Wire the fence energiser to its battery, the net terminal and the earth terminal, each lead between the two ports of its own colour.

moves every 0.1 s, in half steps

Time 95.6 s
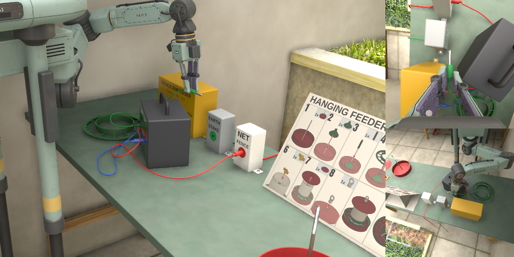C523 R505621610514599493430505428013e409581638

R562524395514458486500e564468489
R546524408519446484500e565466484
R534526419523436485500e585480483
R523528433526430488500e602492478
R516528443528430492500e613482465
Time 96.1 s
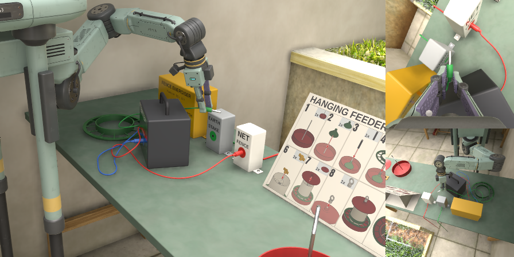C523 R515628589521595524478528407013e431575634

R509530452528432495500e615464448
R505532457531432497500
R499538467530432502500
R494544476529434506500
R492552491526438509500e588504436
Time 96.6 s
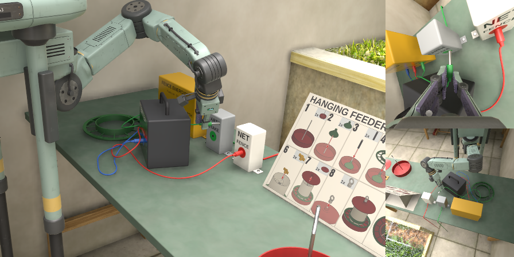C523 R515638580495583555531554422013e461568617

R492558506521446510500e565510450
R492560519515460507500e539524478
R491556526507474504500e520530498
R492544525503488503500
R493530518
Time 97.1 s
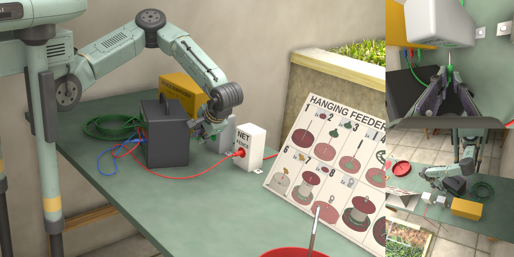C523 R513652585475577559547563439013e471574611

R495516509500498500500
R499508504
hold
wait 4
R500500503
R500502506500502500500
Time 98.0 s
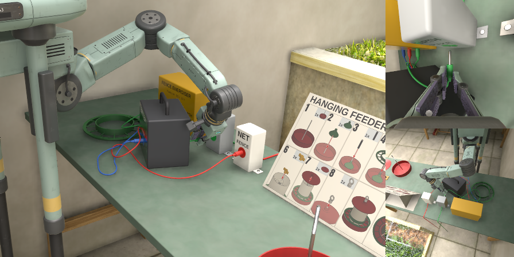C523 R513653586474577559548563439013e471575612

R503502505
R505500507
R508500506499500502500
R509500508
R512500510
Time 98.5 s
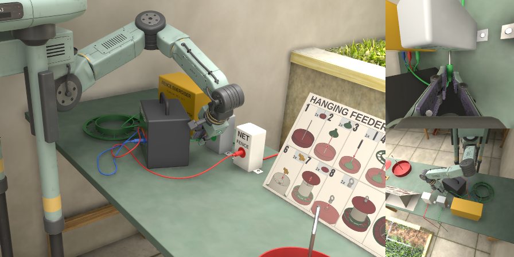C523 R515653588474577558547563438013e471576612

R515500513
R517502514
R517502514
R517502514
R517502514
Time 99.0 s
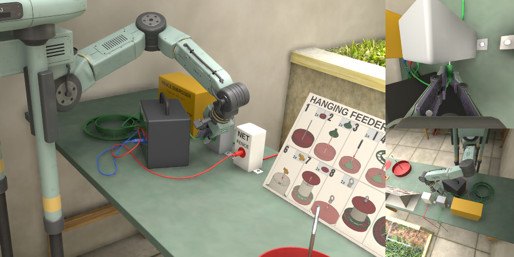C523 R518653590474577558547563438013e471577612

R517500511
R517500511
R517500511e501494496
R514500512
R512500510
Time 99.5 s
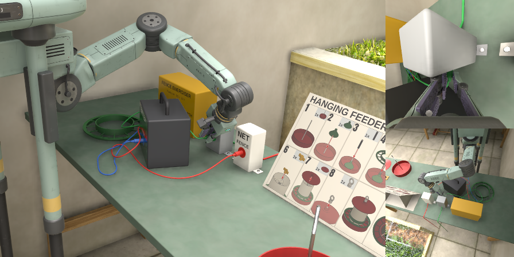C523 R520654592473577558547563438013e472577612

hold
hold
R505500504
R500500500
R498500499
R497500497
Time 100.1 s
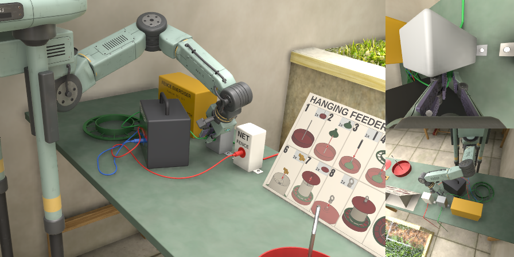C523 R520654592474577559547563438013e472576612

hold
hold
R500500500
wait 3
R498500499500500500517
hold
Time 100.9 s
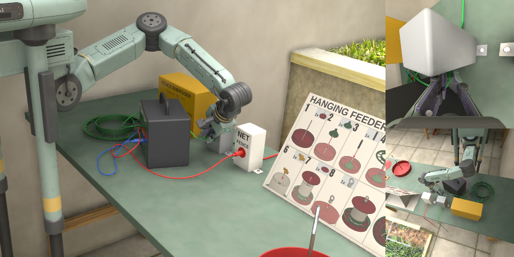C523 R520654592474577559547563438013e472576612

hold
hold
hold
hold
R501494496
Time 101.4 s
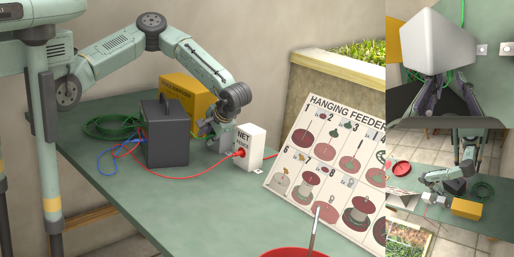C523 R520654592474577559547563438030e472576612

R504478483
R507462470498500499500
R509444455494500495500
R509428445489500491500e494464485
R506416437483500486500e485456490
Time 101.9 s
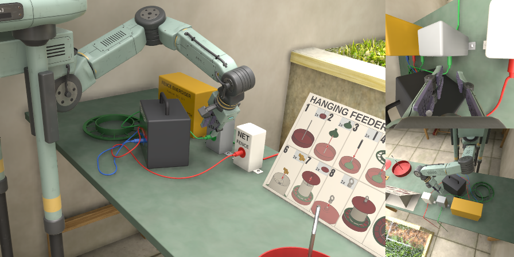C523 R522642583477580555549558435030e472571609

R501410433476500482540e474456499
R497408435471500478500e464460509
R492410438470498477500e457464514
R485420443473498480500e462476515
R484432447476500482500e479504522
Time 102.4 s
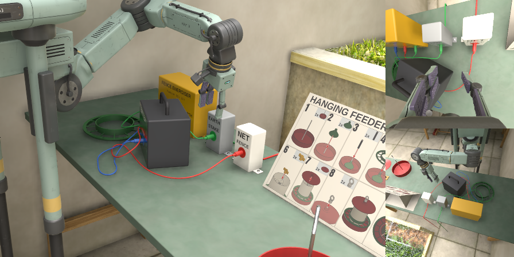C523 R520617565496594533559529424057e463561611

R483442455479500485500e490518521
R486454464483500489500
R488466471488500493500
R492476478491500495500
R498488490
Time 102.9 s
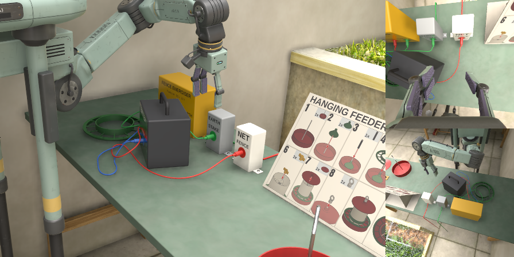C523 R517607557504598521560514421070e460563614

hold
hold
hold
hold
hold
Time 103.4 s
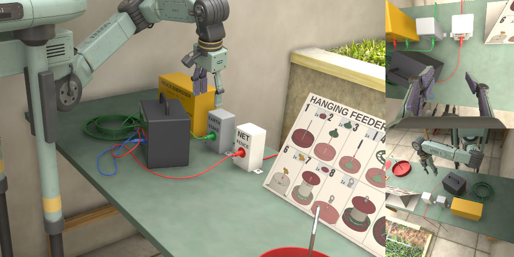C523 R517606557504598521560514421070e460563614

hold
hold
hold
hold
hold
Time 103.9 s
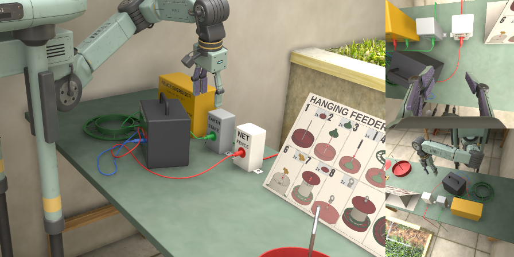C523 R517606557504598521560514421070e460563614

done
